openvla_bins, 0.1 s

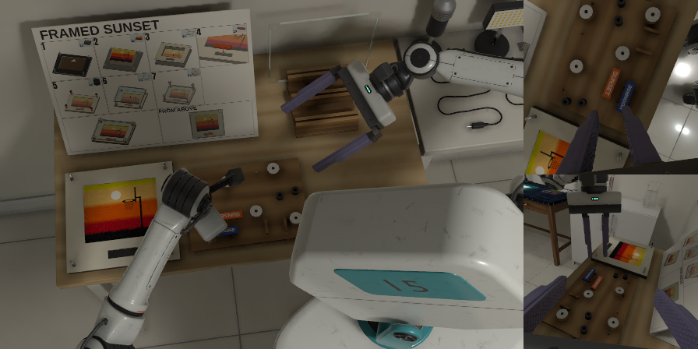R 81 -74 1278, -81 52 27, -42 -84 35, 128. L -108 84 1306, 5 21 98, 60 78 -20, 34. Base. Camera 2131, 0 -38 -92

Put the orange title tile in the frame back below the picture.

128 128 128 128 128 128 255 133 124 134 119 134 155 68 128 128 128
